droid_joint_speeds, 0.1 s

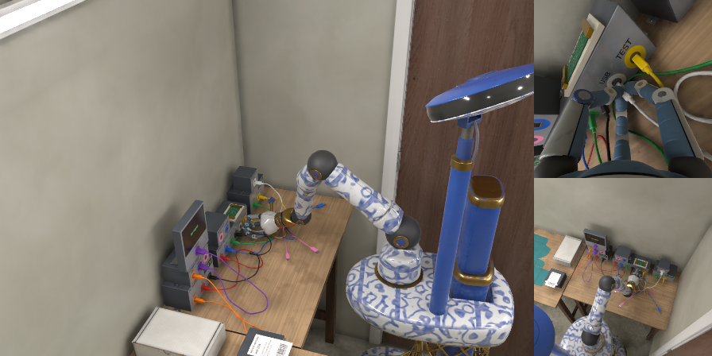R joints 6 47 -20 119 160 52 15, 636 -196 865, 88 -15 -45, -47 -5 -88, 6, tips 0 -8 144, 13 4 146, -11 3 145. Torso joints 507. Base. Camera 140 1453 2189, 20 -82 -54, -98 -21 -4

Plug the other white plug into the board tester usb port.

[0.00, 0.00, 0.00, 0.00, 0.00, 0.00, 0.00, 1.00, 0.000, 0.019, -0.001, -0.021, -0.001, -0.010, 0.011, -0.003, -0.010, 0.000, 0.000, 0.000, 0.00]
